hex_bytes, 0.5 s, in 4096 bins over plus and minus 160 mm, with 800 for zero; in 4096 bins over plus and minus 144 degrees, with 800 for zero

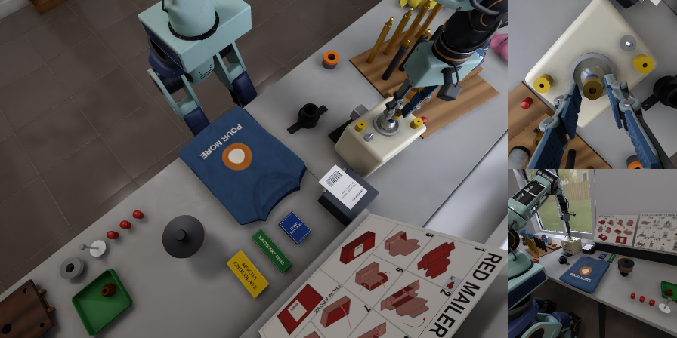R 345 539 361, 0 100 -1, -100 0 -10, 33. Base. Camera 759, -4 93 36, 100 4 0

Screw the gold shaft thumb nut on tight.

8067FB7FF7FE80162EC1E800800800
